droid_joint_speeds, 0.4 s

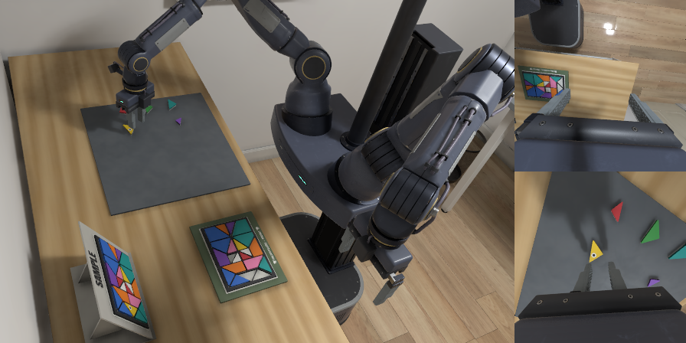R joints 22 49 17 78 -39 57 -111, 553 -311 50, 0 1 -100, -84 -54 0, 30. L joints 10 1 -22 95 -17 74 -28, 330 461 273, 0 0 -100, 0 100 0, 110. Torso joints 535. Base. Camera 825 749 1000, -40 -57 -71, -89 42 16

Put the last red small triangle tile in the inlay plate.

[0.27, 0.17, -0.07, -0.53, 0.14, 0.16, -0.13, 0.73, 0.00, 0.00, 0.00, 0.00, 0.00, 0.00, 0.00, 0.00, 0.000, 0.000, 0.000, 0.000]
